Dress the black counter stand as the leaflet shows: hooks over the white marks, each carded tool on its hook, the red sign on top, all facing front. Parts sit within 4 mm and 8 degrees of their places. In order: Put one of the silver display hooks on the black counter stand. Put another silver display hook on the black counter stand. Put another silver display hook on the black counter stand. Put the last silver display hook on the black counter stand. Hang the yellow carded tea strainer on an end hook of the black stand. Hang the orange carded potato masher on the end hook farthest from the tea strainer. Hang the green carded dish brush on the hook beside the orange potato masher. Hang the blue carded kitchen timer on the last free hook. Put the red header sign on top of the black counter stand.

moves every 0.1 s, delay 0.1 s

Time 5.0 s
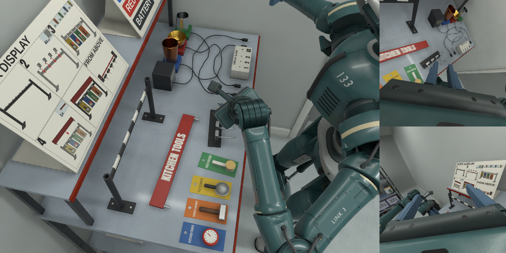C555 R539597422425507435435500576110e584644513 L527661387489568572578462549022e552659284

hold
hold
hold
hold
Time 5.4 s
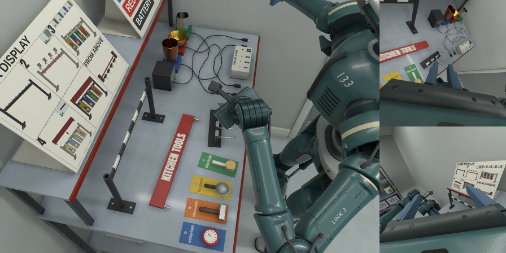C555 R540597421424507435435500576110e584644513 L528660386488568572578462549022e553659283

hold
L500503502499498499500
L499508505497496499500
L498515508494494498500
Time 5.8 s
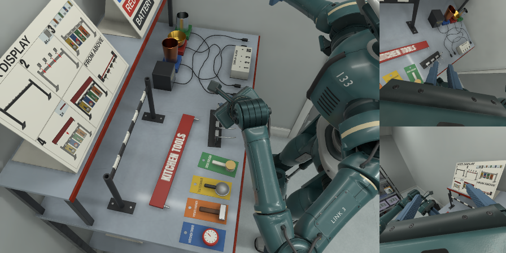C555 R540597421424507435435500576110e584644513 L528661386488568572578461550022e552659284

L498521510492491497500
L498527512490488496500
L499532514488486495500
L500534514488486496500
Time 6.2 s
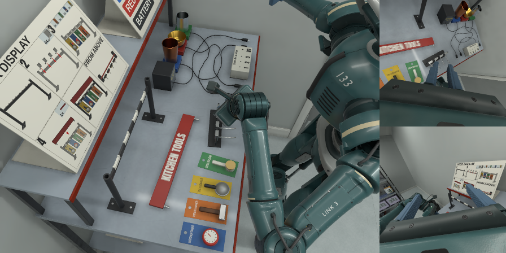C555 R540597421424507435435500576110e584644513 L527671391482578560567465566022e546660293

L502536513488485497500
L503537511488485497500
L504539511489484497500
L505542510489484498500
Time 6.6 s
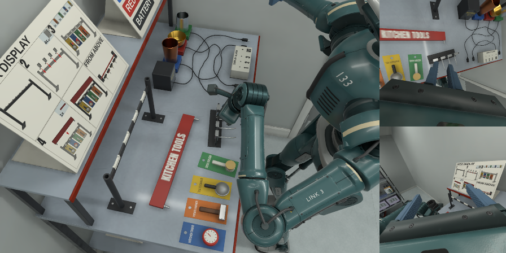C555 R540597421424507435435500576110e584644513 L528685396476587543552474582022e541663302

L505542509489484499500
L506544509489484499500
L507543508489485500500
L507540506491486500500
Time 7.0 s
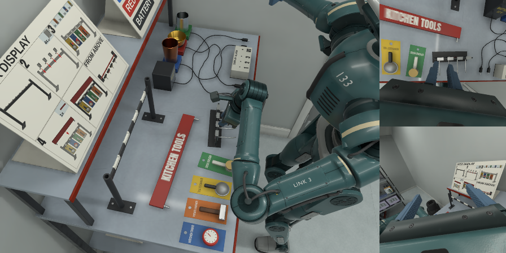C555 R540597421424507435435500576110e584644513 L530703400471593522530487595022e538669316

L505533505492488501500
L504524503495492501500
L503515502497495500500
L502507501
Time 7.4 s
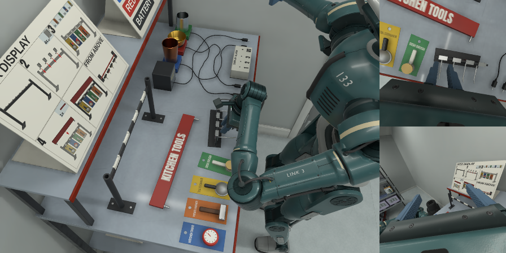C555 R540597421424507435435500576110e584644513 L532718402468595506513499599022e539675326

hold
L500500500
hold
hold
L500503500
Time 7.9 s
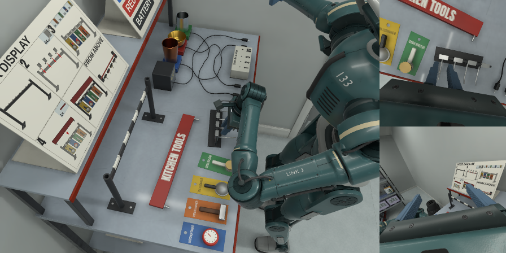C555 R540597421424507435435500576110e584644513 L532719402468595504511500599022e539676327

L500507500
L500513499499499500500
L500517499
L500520499500499500500
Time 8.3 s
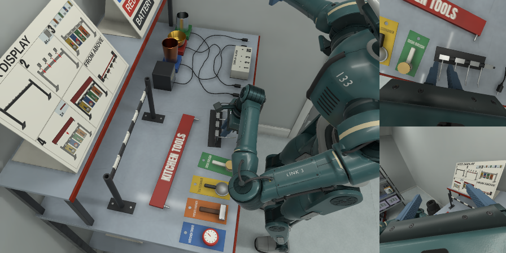C555 R540597421424507435435500576110e584644513 L532723402468595503510500599022e540677327

L500519499
L500517499
L500513500
L500509500
